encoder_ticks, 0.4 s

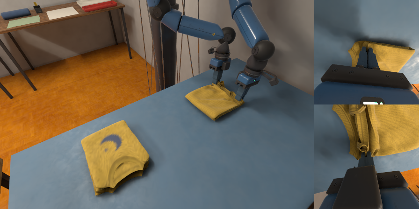R joints -44 4 74 -11 -79 46, 369 9 820, 12 -14 -98, 0 -99 14, 4. L joints -22 26 44 9 -66 -161, 519 9 821, 0 -15 -99, 2 -99 15, 7. Torso joints 838. Base. Camera 836 -588 1362, -63 33 -70, 50 86 -5
1543,2095,2886,1923,1153,2576,4,1802,2338,2544,2146,1294,220,7,838,0,0,2048

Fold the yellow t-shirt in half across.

1539,2105,2874,1924,1149,2578,18,1807,2328,2559,2150,1293,213,18,838,0,0,2048
